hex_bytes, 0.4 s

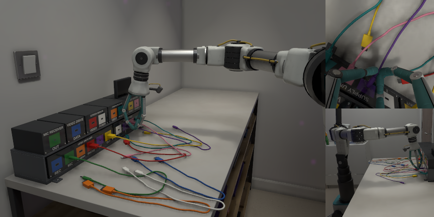R -121 348 1041, -16 98 7, -34 1 -94, 0, tips 0 -10 199, 3 2 199, -4 3 198. Base. Camera 393, 0 25 97, 100 1 0

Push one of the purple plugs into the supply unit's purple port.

7CD80C7FF800800800D0580085A7CD79B7CB7B386C7C17BE800800800
